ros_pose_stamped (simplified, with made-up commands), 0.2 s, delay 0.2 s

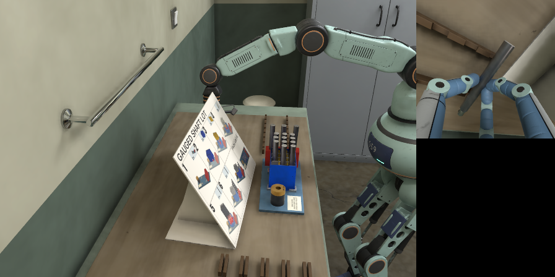R 656 -124 56, 7 19 -98, 33 92 20, 8, tips 0 -19 146, 4 6 144, -7 6 142. Base. Camera 873 1106 750, -15 -87 -47, -98 18 -3
pose: {position: {x: 0.6563, y: -0.1239, z: 0.0556}, orientation: {x: 0.169, y: 0.980, z: 0.101, w: 0.017}}
gripper: {position: 0.0077}
thumb: {thumb_x: 0.0000, thumb_y: -0.0189, thumb_z: 0.1458}
index: {index_x: 0.0036, index_y: 0.0064, index_z: 0.1436}
middle: {middle_x: -0.0069, middle_y: 0.0063, middle_z: 0.1421}
base: {forward: 0.0000, left: 0.0000, turn_left: 0.000}

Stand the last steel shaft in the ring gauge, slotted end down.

pose: {position: {x: 0.6333, y: -0.1281, z: 0.1481}, orientation: {x: 0.316, y: 0.939, z: 0.114, w: 0.072}}
gripper: {position: 0.0101}
thumb: {thumb_x: 0.0000, thumb_y: 0.0039, thumb_z: 0.1327}
index: {index_x: -0.0177, index_y: -0.0106, index_z: 0.1247}
middle: {middle_x: 0.0121, middle_y: -0.0071, middle_z: 0.1265}
base: {forward: 0.0002, left: 0.0001, turn_left: 0.000}
